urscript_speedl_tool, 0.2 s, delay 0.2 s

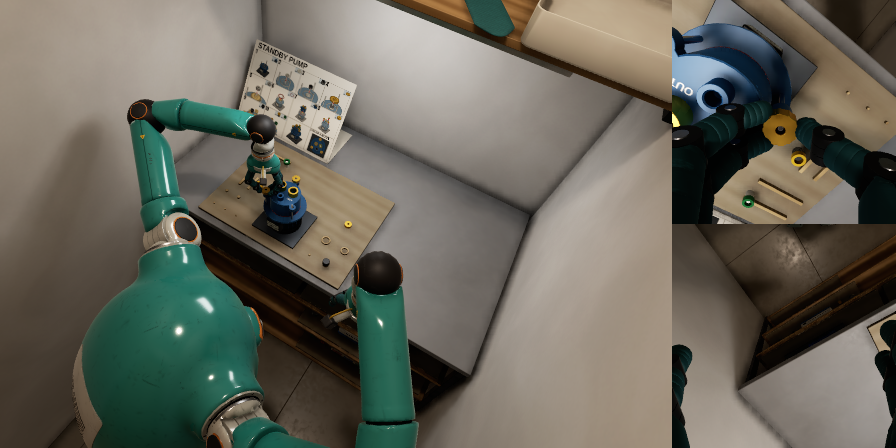R 123 786 296, 0 100 0, -49 0 87, 126, tips 0 -75 146, 12 74 147, -12 74 147. L -108 963 781, 1 100 0, -100 1 -4, 14, tips 0 16 145, 12 -16 147, -12 -14 146. Base. Camera 1145, 9 82 57, 99 -11 0

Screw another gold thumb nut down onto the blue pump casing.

speedl(in_tool([0.000, 0.000, 0.000, 0.00, 0.00, 0.00]), a=5) # right
rq_move(0) # right
set_thumb([0.000, 0.000, 0.000]) # right
set_index([0.000, 0.000, 0.000]) # right
set_middle([0.000, 0.000, 0.000]) # right
speedl(in_tool([0.000, -0.002, 0.000, 0.00, 0.00, 0.00]), a=5) # left
rq_move(224) # left
set_thumb([0.000, 0.066, 0.024]) # left
set_index([0.000, -0.061, 0.020]) # left
set_middle([0.000, -0.054, 0.020]) # left
set_base([0.000, 0.000, 0.00])
